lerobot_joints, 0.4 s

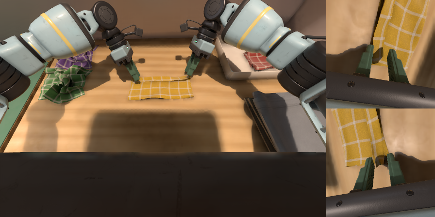R joints 112 19 -80 55 108 -97 -54, 585 -109 836, -38 33 -87, 92 9 -37, 25. L joints 112 26 -82 69 110 -89 -39, 562 110 831, -33 -37 -87, -92 -8 38, 26. Torso joints 337. Base. Head 0 62. Camera 201 0 1218, 47 0 -88, 0 -100 0
{"right_j1.pos": 112.2, "right_j2.pos": 18.7, "right_j3.pos": -79.9, "right_j4.pos": 55.0, "right_j5.pos": 107.9, "right_j6.pos": -97.3, "right_j7.pos": -53.9, "right_grip.pos": 22, "left_j1.pos": 111.7, "left_j2.pos": 26.1, "left_j3.pos": -82.4, "left_j4.pos": 69.0, "left_j5.pos": 110.2, "left_j6.pos": -89.4, "left_j7.pos": -39.0, "left_grip.pos": 24, "t1.pos": 337.2, "forward.pos": 0.0, "left.pos": 0.0, "turn_left.pos": 0.0, "pan.pos": 0.0, "tilt.pos": 61.9}

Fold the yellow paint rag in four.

{"right_j1.pos": 113.8, "right_j2.pos": 22.4, "right_j3.pos": -78.8, "right_j4.pos": 62.0, "right_j5.pos": 103.9, "right_j6.pos": -91.3, "right_j7.pos": -52.4, "right_grip.pos": 30, "left_j1.pos": 113.9, "left_j2.pos": 26.2, "left_j3.pos": -84.0, "left_j4.pos": 69.6, "left_j5.pos": 107.7, "left_j6.pos": -85.8, "left_j7.pos": -40.5, "left_grip.pos": 28, "t1.pos": 337.9, "forward.pos": 0.0, "left.pos": 0.1, "turn_left.pos": 0.0, "pan.pos": 0.0, "tilt.pos": 61.9}
